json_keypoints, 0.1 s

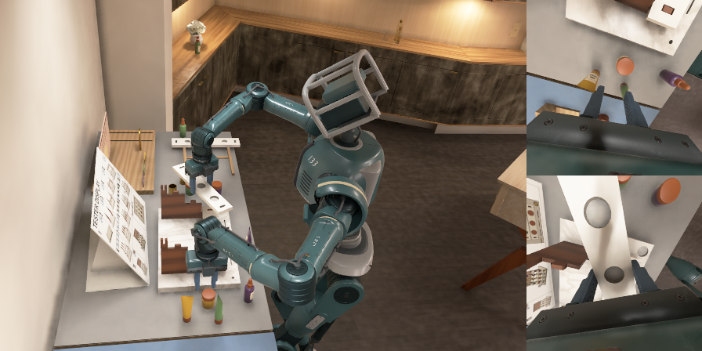R 486 -81 129, 0 0 -100, -72 -69 0, 58. L 385 346 112, 0 1 -100, -94 -33 0, 36. Base. Camera 231 1291 1188, 2 -82 -58, -99 -10 10
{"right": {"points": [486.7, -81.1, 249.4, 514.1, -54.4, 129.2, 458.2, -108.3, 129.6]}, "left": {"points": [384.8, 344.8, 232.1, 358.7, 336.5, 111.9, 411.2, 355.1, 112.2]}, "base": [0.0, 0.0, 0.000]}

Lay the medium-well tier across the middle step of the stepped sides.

{"right": {"points": [482.9, -32.6, 256.4, 509.9, -13.1, 136.3, 454.8, -52.4, 136.6]}, "left": {"points": [384.7, 344.8, 232.2, 358.7, 336.5, 112.0, 411.2, 355.1, 112.3]}, "base": [0.0, -0.2, 0.000]}
